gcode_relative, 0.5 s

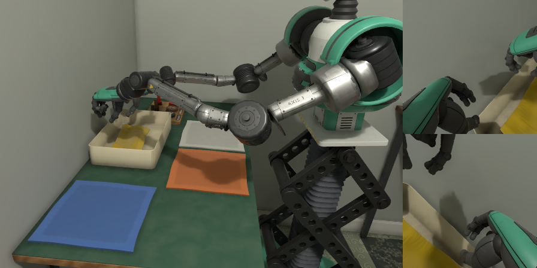R 705 -181 112, 39 -3 -92, 92 13 38, 26, tips 15 26 124, 24 67 125, 6 67 125, -10 40 66, -22 39 60. L 708 -8 166, 29 -15 -95, -87 37 -33, 24, tips 15 -27 124, 24 -66 126, 6 -66 125, -10 -40 66, -21 -39 60. Base. Camera 392 895 557, 1 -90 -44, -100 -3 4

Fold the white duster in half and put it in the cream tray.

T1 G91 G1 X-47.7 Y-22.8 Z6.3 A0.6 B4.4 C0.0 S34.5
T1 M100 (thumb) 0.0 -4.4 0.1
T1 M100 (index) 0.0 4.8 0.0
T1 M100 (middle) 0.3 4.4 -0.4
T2 G91 G1 X-46.8 Y-12.8 Z-6.2 A1.6 B2.9 C2.3 S31.2
T2 M100 (thumb) -0.5 4.4 0.6
T2 M100 (index) 0.0 -4.7 0.0
T2 M100 (middle) 0.0 -4.6 0.0
